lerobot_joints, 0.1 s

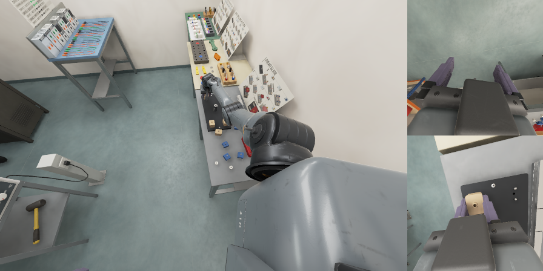R joints 16 41 50 41 -16 -63 26, 332 -856 904, 12 -32 -94, -93 -36 0, 35. L joints 29 -2 13 75 -32 -106 20, 579 275 968, 0 0 -100, 0 -100 0, 94. Torso joints 557. Base. Head -77 60. Camera 175 -65 1674, 11 -49 -87, -98 -22 0
{"right_j1.pos": 16.2, "right_j2.pos": 41.2, "right_j3.pos": 49.9, "right_j4.pos": 40.8, "right_j5.pos": -16.3, "right_j6.pos": -62.5, "right_j7.pos": 26.4, "right_grip.pos": 38, "left_j1.pos": 29.3, "left_j2.pos": -2.0, "left_j3.pos": 13.5, "left_j4.pos": 75.4, "left_j5.pos": -31.6, "left_j6.pos": -105.9, "left_j7.pos": 19.7, "left_grip.pos": 100, "t1.pos": 557.4, "forward.pos": 0.0, "left.pos": 0.0, "turn_left.pos": 0.0, "pan.pos": -77.4, "tilt.pos": 60.2}

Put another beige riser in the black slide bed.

{"right_j1.pos": 16.3, "right_j2.pos": 41.3, "right_j3.pos": 49.8, "right_j4.pos": 40.1, "right_j5.pos": -16.2, "right_j6.pos": -62.0, "right_j7.pos": 26.2, "right_grip.pos": 0, "left_j1.pos": 29.3, "left_j2.pos": -2.0, "left_j3.pos": 13.5, "left_j4.pos": 75.4, "left_j5.pos": -31.6, "left_j6.pos": -105.9, "left_j7.pos": 19.7, "left_grip.pos": 100, "t1.pos": 557.4, "forward.pos": 0.0, "left.pos": 0.1, "turn_left.pos": 0.0, "pan.pos": -77.3, "tilt.pos": 60.2}
